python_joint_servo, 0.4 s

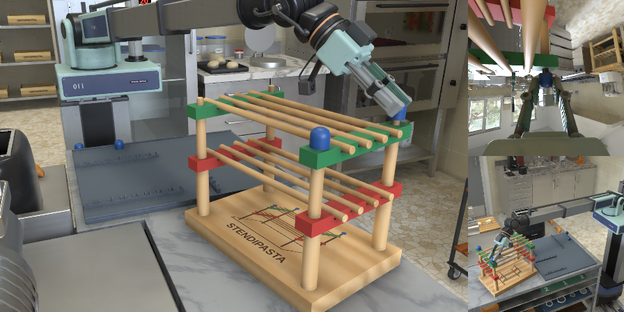R joints -13 96 282 282 18 -47 157, 1198 313 282, 68 39 -62, -49 87 1, 25. Torso joints 701. Base. Camera 1680 -160 437, -86 37 -36, 40 92 0
arm.servo_j([-0.222, 1.680, 0.282, 0.282, 0.316, -0.826, 2.743])
arm.gripper.move(0.025)
torso.move(0.701)
base.move(0.000, 0.000, 0.000)

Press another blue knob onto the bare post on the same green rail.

arm.servo_j([-0.223, 1.661, 0.282, 0.282, 0.318, -0.807, 2.739])
arm.gripper.move(0.000)
